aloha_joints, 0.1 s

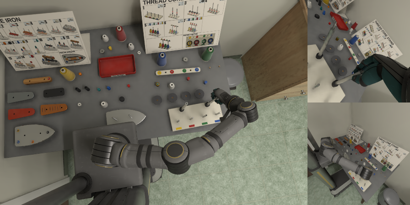R joints 109 68 60 56 -17 76 -88, 217 -489 172, -1 0 -100, 95 30 -1, 5, tips 12 31 104, 18 48 104, 3 49 104. Torso joints 596. Base. Camera 60 -174 1095, 19 -3 -98, -15 -99 0
[1.907, 1.193, 1.039, 0.975, -0.302, 1.321, -1.542, 0.06, 0.012, 0.031, 0.104, 0.018, 0.048, 0.104, 0.003, 0.049, 0.104, 0.596, 0.000, 0.000, 0.000]

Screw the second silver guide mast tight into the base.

[2.105, 0.942, 0.994, 1.467, -0.234, 0.738, -1.019, 0.00, 0.015, 0.048, 0.097, 0.017, 0.040, 0.101, 0.003, 0.045, 0.102, 0.596, 0.000, 0.000, 0.000]
